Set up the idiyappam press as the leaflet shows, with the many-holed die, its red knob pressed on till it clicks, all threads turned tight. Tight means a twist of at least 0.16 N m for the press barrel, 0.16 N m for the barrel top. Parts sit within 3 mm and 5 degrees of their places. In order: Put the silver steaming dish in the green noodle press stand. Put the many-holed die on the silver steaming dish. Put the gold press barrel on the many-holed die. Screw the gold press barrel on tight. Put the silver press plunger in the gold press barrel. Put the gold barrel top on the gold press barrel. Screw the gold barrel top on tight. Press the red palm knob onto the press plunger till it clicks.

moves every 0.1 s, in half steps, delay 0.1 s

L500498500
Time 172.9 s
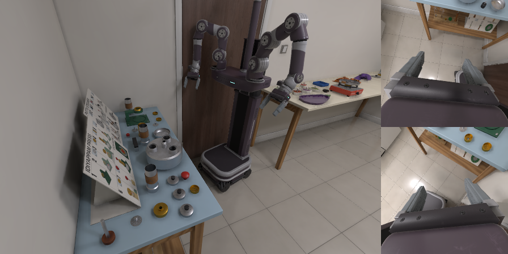C531 R504623610478575438407502536094e527512644 L613611478441576472461503592094e638501515

R504502489500496500500
R511506471498488501500
R520512445498480501500
R530516423498472501500
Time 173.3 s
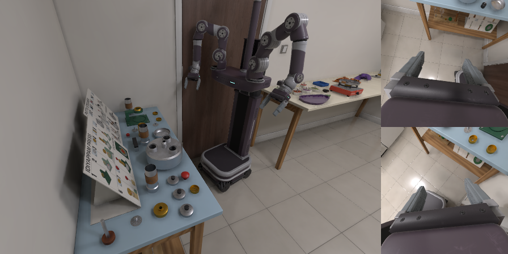C531 R506624605481575436405502531094e526513642 L613611478441576472461503592094e638501515

R535518410496466502500
R538520407496466500460
R538520407496464500460 L499500503
R538520407495464502460
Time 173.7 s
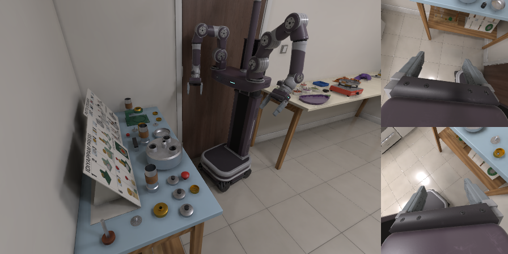C531 R514629585497574432400502507076e523517629 L613611478441576472461503592094e638501515

R536520408495464502464
R536518408494464501500
R531516416496468500500
R527514431496474502500
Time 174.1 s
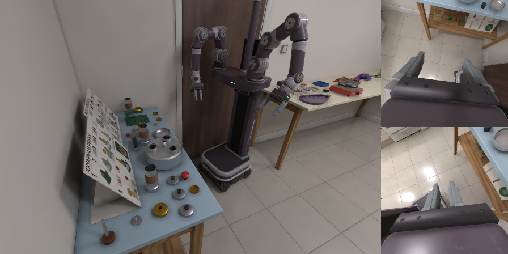C531 R522633565515572432402501480024e523524613 L613611478441576472461503592094e638501515

R518510453496482502500
R512504473496488502500
R505500487
R502500495
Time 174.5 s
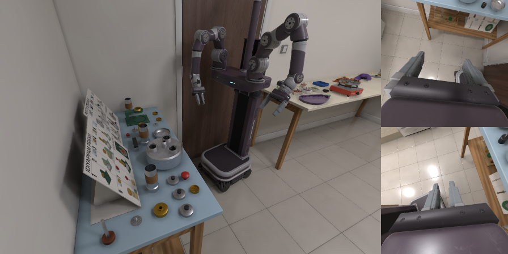C531 R526636555523571433405500468024e524527604 L613611478441576473461503592094e638501515

R500498500499498498500
hold
R499500503500500500500
hold
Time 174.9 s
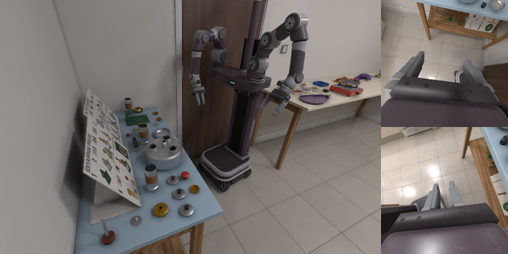C531 R526636555524571433406501467024e523528603 L613611478441576473461503592094e638501515

hold
B502501498
B507505494
B513510489
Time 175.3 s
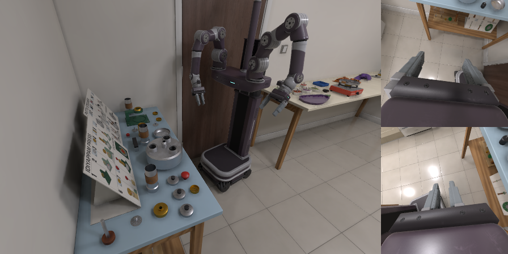C531 R526636555523571433406500467024e523528603 L612611478441576473461503592094e638501514

B519515483
R498500495 B526520478
B533524473
B538528468
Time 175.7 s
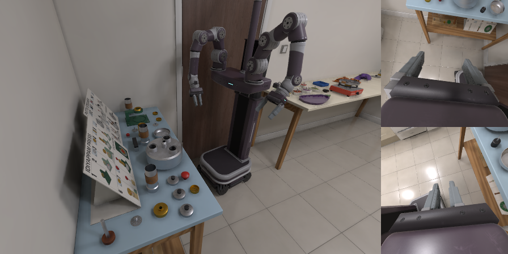C531 R520635549520571432404500472024e520528598 L603611468439576475465503594094e630501503

B543531463
B547534460
B551537457
B554539455
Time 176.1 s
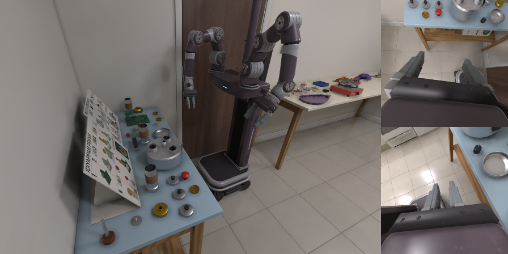C531 R507635537513571430402500482024e512528585 L581611448437576482476503597094e611501480

B556540453
B557540451
B558541451
B557541452
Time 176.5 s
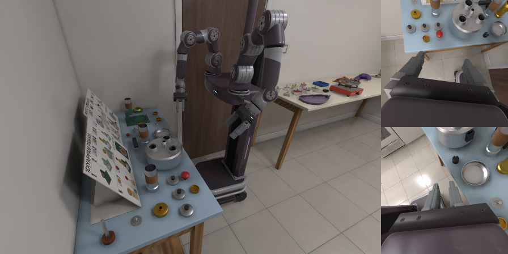C531 R485636522501571429400500498024e499528571 L543611421435576493492503600094e583501452

B556540453
B554538454
B551536457
B547534460
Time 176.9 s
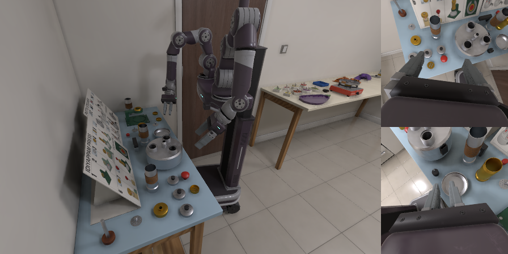C531 R466636512493571430401500511024e485528558 L511611406435576501504503600094e550501428

B543531463
B538528467
B533524473
B527520478
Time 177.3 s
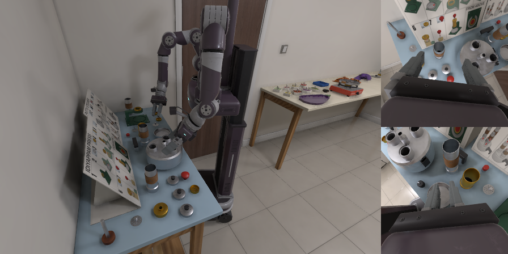C531 R448636506485571431402500522024e472528549 L481611395435576508515503599094e523501413

L503496503 B520515483
B513510488
B507505494
hold
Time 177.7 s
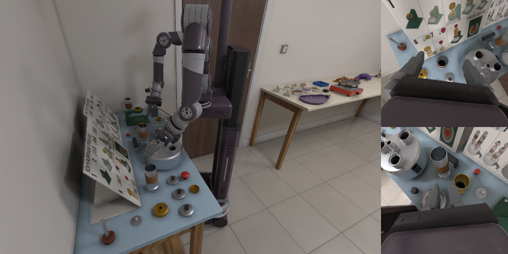C531 R439636504481571432404500527024e465528546 L465611391436576512521503598094e508501407

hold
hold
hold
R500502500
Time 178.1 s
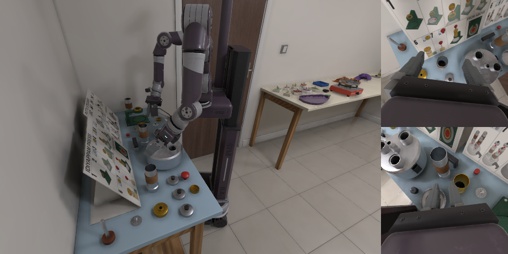C531 R439636504481571432404500527024e465528545 L466611391436576512521503598094e508501407

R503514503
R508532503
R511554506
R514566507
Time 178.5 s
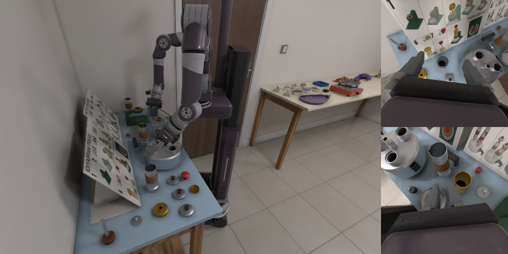C531 R440641504481571432404500527024e464531545 L466611391436576512521503598094e508501407

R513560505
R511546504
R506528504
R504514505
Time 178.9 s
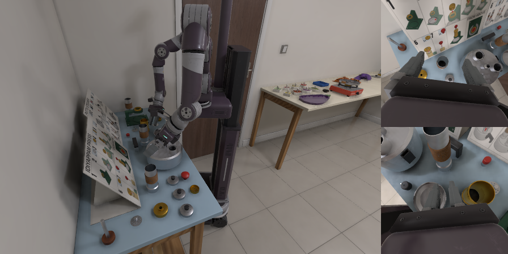C531 R442653505481571432404501527024e461543546 L466611391436576512521503598094e508501407

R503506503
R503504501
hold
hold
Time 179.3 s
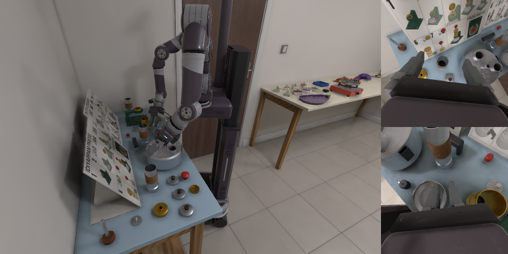C531 R442655505481571432404500527024e460545546 L466611391436576512521503598094e508501407

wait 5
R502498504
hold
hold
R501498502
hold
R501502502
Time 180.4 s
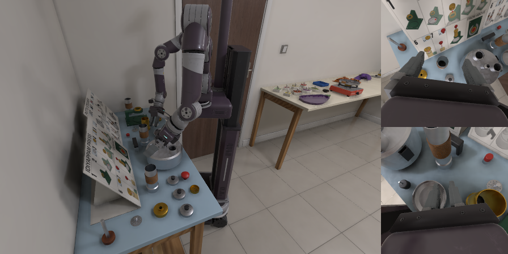C531 R442654505481571432404500527024e460545546 L466611391436576512521503598094e508501407

R505516502500502500500
R508530503
R508540503
R504540505
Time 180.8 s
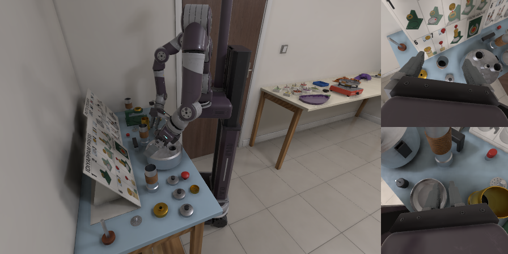C531 R443659505480571432404500528024e460549546 L466611391436576512521503598094e508501407

R503528503
R503516501
R501508502
R501504502
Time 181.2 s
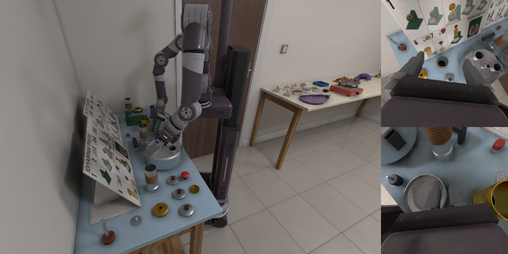C531 R443665505480571432404500528024e459555546 L466611391436576512521503598094e508501407

hold
hold
hold
R501498502500500500475
hold
